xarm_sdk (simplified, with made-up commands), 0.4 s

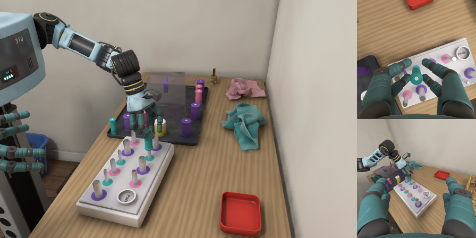R 426 -321 323, 60 76 -26, 74 -65 -17, 112, tips 19 -66 131, 19 66 131, -19 66 131, -19 -66 131. L 578 -18 169, 35 -13 -93, -34 -94 0, 19, tips 19 18 131, 19 -17 131, -19 -19 131, -19 19 131. Base. Camera 864 -713 682, -23 82 -53, 96 27 -1
right.set_servo_cartesian([426.0, -320.8, 322.8, -147.1, -72.2, 17.3])
right.set_gripper_position(850)
right.move_thumb(18.6, -65.9, 131.2)
right.move_index(18.6, 65.7, 131.2)
right.move_middle(-18.6, 65.7, 131.2)
right.move_ring(-18.6, -65.7, 131.2)
left.set_servo_cartesian([578.3, -17.7, 168.9, 180.0, -21.7, -19.9])
left.set_gripper_position(142)
left.move_thumb(18.6, 17.8, 131.2)
left.move_index(18.6, -17.1, 130.6)
left.move_middle(-18.6, -18.6, 131.3)
left.move_ring(-18.6, 18.6, 131.3)
base.move(0.0, 0.0, 0.0)

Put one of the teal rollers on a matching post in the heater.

right.set_servo_cartesian([426.0, -320.6, 322.9, -147.2, -72.2, 17.4])
left.set_servo_cartesian([578.3, -17.1, 137.3, 180.0, -21.7, -19.9])
left.set_gripper_position(145)
left.move_thumb(18.6, 18.0, 131.3)
left.move_index(18.6, -17.5, 130.7)
left.move_middle(-18.6, -5.7, 126.4)
left.move_ring(-18.6, 5.6, 126.3)
base.move(-0.2, -0.3, 0.0)
